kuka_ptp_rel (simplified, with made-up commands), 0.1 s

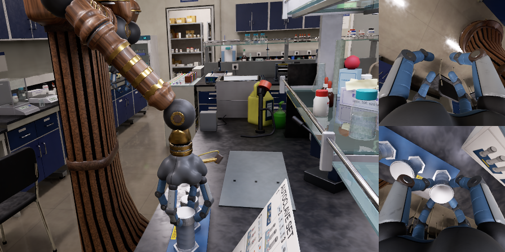R joints 98 104 -137 100 100 -42 108, 315 -764 134, 0 0 -100, -45 -89 0, 59, tips 0 -40 178, 38 0 178, 0 38 178, -39 1 179. L joints -8 -57 96 132 68 -115 108, -56 636 284, 0 0 -100, 90 -43 0, 60, tips 0 40 179, 39 0 178, 0 -39 178, -39 0 178. Torso joints 513. Base. Camera 307 -1538 606, 4 96 -27, 100 -6 -4

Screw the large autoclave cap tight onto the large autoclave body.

R: PTP_REL {A1 0.08, A2 0.18, A3 0.03, A4 0.39, A5 -0.59, A6 0.41, A7 -0.03}
R: GRIP(60.7)
R: SET_thumb({thumb_x 0.0, thumb_y -1.9, thumb_z 0.1})
R: SET_index({index_x 0.9, index_y -0.7, index_z 0.2})
R: SET_middle({middle_x 0.3, middle_y 1.7, middle_z 0.4})
R: SET_ring({ring_x -2.3, ring_y 0.1, ring_z 0.2})
L: GRIP(59.4)
